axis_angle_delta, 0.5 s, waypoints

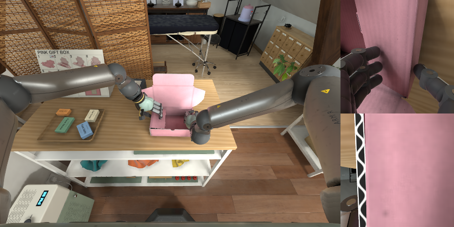R 615 -125 924, 86 -4 -51, 5 100 0, 5, tips 0 -11 144, 23 11 144, 0 11 145, -23 0 141. L 611 86 936, 16 -37 -92, 11 93 -36, 43, tips 0 32 146, 23 -31 147, 0 -29 147, -23 -29 147. Base. Head 0 49. Camera 131 1 1491, 66 0 -75, 0 -100 0

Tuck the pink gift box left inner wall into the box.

right position: -0.1 -0.1 -0.8; rotation: -0.15 0.98 0.16 1.0; gripper: 0.0; thumb: 0.0 1.1 -0.4; index: 0.0 -0.6 -0.2; middle: 0.0 -0.6 -0.2; ring: 0.0 0.1 0.1
left position: 1.2 0.1 -2.3; rotation: 0.98 -0.06 0.20 16.6; gripper: 3.3; thumb: 0.0 -0.7 -0.2; index: 0.0 0.3 -0.1; middle: 0.0 0.3 -0.1; ring: 0.0 0.3 -0.1
base: 0.0 0.0 0.0
head: 0.1 -0.1
